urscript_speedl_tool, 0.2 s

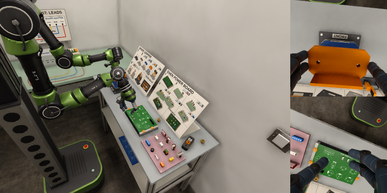R -54 654 645, 0 100 0, -85 0 53, 35, tips 0 -27 145, 12 26 147, -12 26 147. L -199 711 1093, 0 100 -1, -49 1 87, 104, tips 0 61 146, 12 -61 147, -12 -61 147. Base. Camera 847, 4 64 76, 100 -7 0

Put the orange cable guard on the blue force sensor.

speedl(in_tool([0.000, 0.000, 0.000, 0.00, 0.00, 0.00]), a=5) # right
rq_move(184) # right
set_thumb([0.000, 0.000, 0.000]) # right
set_index([0.000, 0.000, 0.000]) # right
set_middle([0.000, 0.000, 0.000]) # right
speedl(in_tool([-0.003, -0.001, 0.018, 0.00, 0.00, 0.00]), a=5) # left
rq_move(74) # left
set_thumb([0.000, 0.000, 0.000]) # left
set_index([0.000, 0.000, 0.000]) # left
set_middle([0.000, 0.000, 0.000]) # left
set_base([0.000, 0.000, 0.00])
